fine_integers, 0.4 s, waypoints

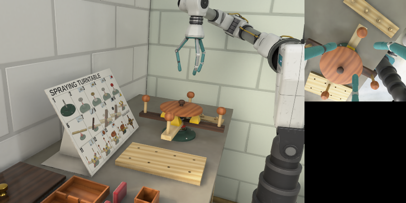R 424 -176 1069, 1 1 -100, -100 1 -1, 89, tips 0 -51 199, 45 25 199, -44 25 200. Base. Camera 178 943 1270, 34 -89 -30, -93 -37 5
42420,-17595,106943,-22076,22218,15,8933,0,-5117,19930,4458,2538,19929,-4390,2540,19951,0,0,0

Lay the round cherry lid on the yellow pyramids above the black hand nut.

42333,-20144,108816,-22137,22261,-28,8989,0,-5140,19931,4492,2546,19931,-4426,2555,19952,0,5,-2
